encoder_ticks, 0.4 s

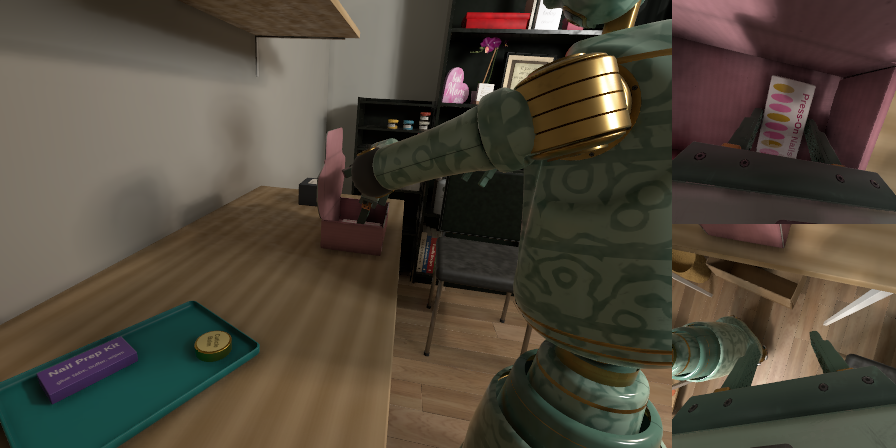R joints 85 89 -77 132 117 -71 -1, 409 -295 909, 23 41 -88, 87 -50 -1, 70. L joints 78 1 -76 67 85 -114 132, 587 8 780, 21 14 -97, 54 -84 0, 59. Torso joints 236. Base. Camera -10 732 1109, 65 -68 -34, -71 -70 5
3018,3065,1172,3549,3375,1239,2039,70,2930,2065,1183,2812,3010,754,3544,59,236,0,0,2048

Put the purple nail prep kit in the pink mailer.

3018,3066,1172,3549,3375,1239,2039,70,2952,2070,1192,2841,3053,706,3580,66,236,0,0,2048
